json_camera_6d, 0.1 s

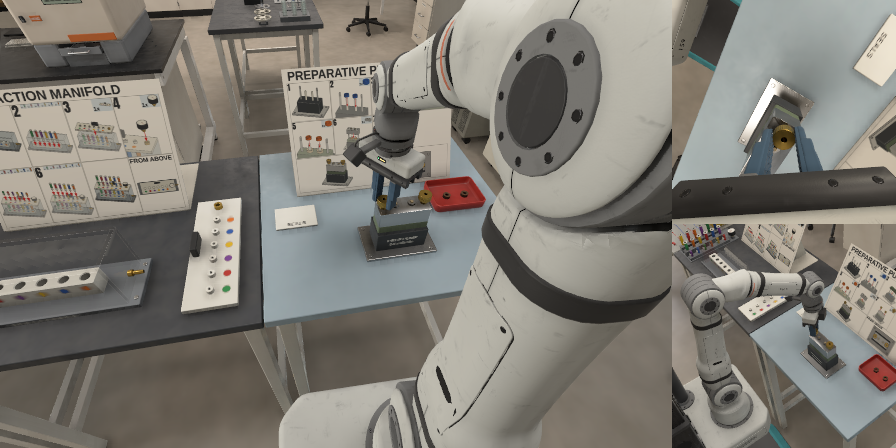R 95 -50 633, 1 67 74, -70 -52 48, 24. Camera 1423, 0 -67 -74
{"arm": {"position": [0.095, -0.050, 0.633], "rotation": [-0.711, 0.525, -0.468, -0.704, -0.524, 0.480], "gripper": 0.024}}

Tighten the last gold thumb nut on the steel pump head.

{"arm": {"position": [0.095, -0.050, 0.633], "rotation": [-0.973, 0.174, -0.149, -0.229, -0.719, 0.657], "gripper": 0.000}}
